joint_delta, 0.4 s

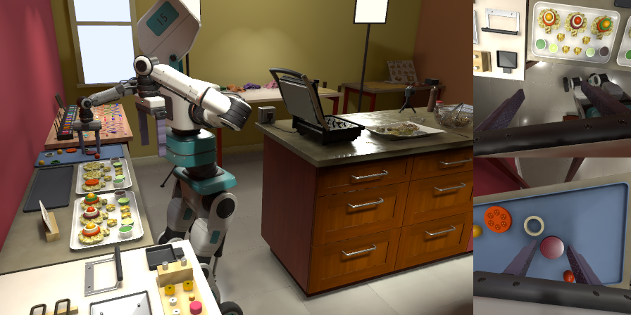R joints 85 95 -95 105 -92 80 -49, 338 -521 19, 0 0 -100, -86 52 0, 68. L joints 127 72 -91 115 -63 115 -131, 330 340 277, 0 0 -100, 0 -100 0, 128. Torso joints 366. Base. Camera 749 1414 648, -54 -77 -34, -82 57 0

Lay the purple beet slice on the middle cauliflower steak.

R500500500500500500500483 B500500500
